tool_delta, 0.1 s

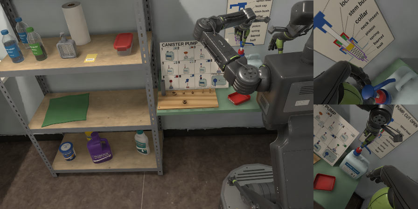R 515 663 1095, -1 100 0, -4 0 100, 96, tips 15 -12 123, 21 106 124, 4 106 125, -13 107 122, -28 104 102. L 443 738 1383, -2 100 1, -15 1 -99, 24, tips 16 -26 124, 24 -65 125, 6 -65 125, -10 -43 56, -22 -41 51. Base. Camera 1742, -6 65 76, 100 9 0

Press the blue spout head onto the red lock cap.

R501500500500500500500t500500500 L498501502500501545485t502476493i498512497m500512496r500501500l501501501 B500500500
